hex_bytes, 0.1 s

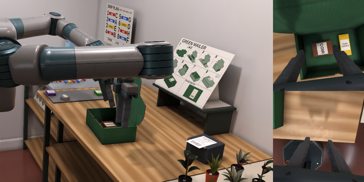R 3 547 1354, 0 100 0, 42 0 -91, 46. L -65 583 1685, 30 94 13, 40 0 -92, 75. Base. Camera 721, 3 29 96, 99 -11 0

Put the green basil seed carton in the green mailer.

800800800800800800A417EA6D28027F780E7FE5AA800800800
